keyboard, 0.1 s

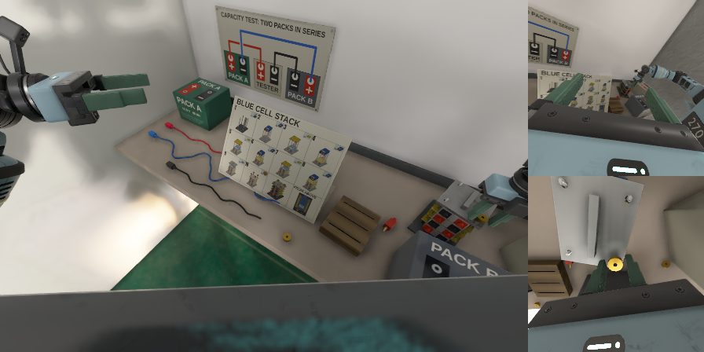R 550 486 283, 0 100 0, 89 0 -46, 33. L -208 180 352, 93 7 35, 36 -23 -90, 110. Base. Camera 635, 0 75 66, 100 0 0

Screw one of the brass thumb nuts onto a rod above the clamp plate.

R> q1
